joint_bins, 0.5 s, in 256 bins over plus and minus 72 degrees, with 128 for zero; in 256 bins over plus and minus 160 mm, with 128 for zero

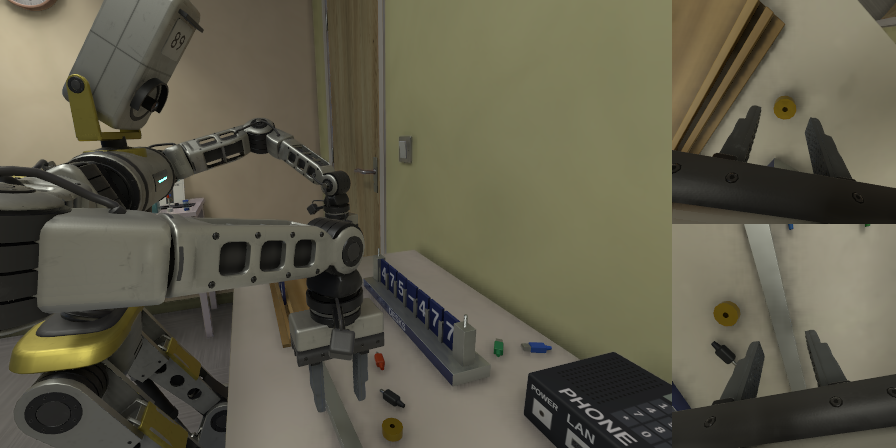R joints 112 80 -125 113 -92 76 119, 366 -379 54, 0 0 -100, -100 -6 0, 45. L joints 107 19 -127 84 -68 63 -11, 495 106 54, 0 0 -100, 91 42 0, 48. Torso joints 361. Base. Camera 278 -754 392, 23 94 -26, 97 -25 -4

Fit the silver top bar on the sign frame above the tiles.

117 126 128 125 123 118 129 104 118 128 131 124 119 126 130 111 127 128 128 128
